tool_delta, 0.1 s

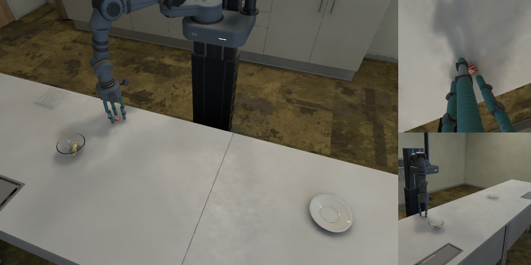R -405 954 1007, 1 100 0, -100 1 5, 50. Base. Camera 975, 0 73 69, 100 1 0

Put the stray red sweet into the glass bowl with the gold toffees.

R500500507500500500500
